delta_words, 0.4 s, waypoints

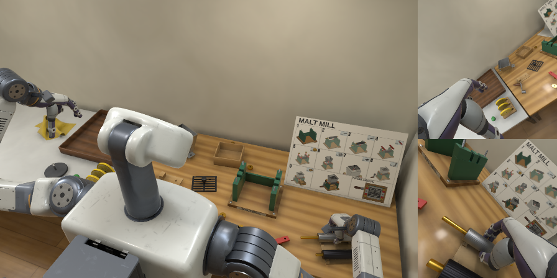R 421 1025 682, 0 100 0, 0 0 100, 24, tips 15 27 124, 23 66 126, 5 67 125, -10 41 57, -21 40 52. L -480 598 831, 0 100 0, -38 0 -92, 96, tips 15 12 123, 23 -106 124, 6 -106 125, -10 -40 66, -21 -39 60. Base. Camera 1780, -2 63 78, 100 3 0

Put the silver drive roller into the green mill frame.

R left 10 up 30 away 10 tipaway 0 close 15t505540480i497475491m500481492r500502499l500500500 L right 0t500500500i499500500m500500500r500500500l500500500 B500500500
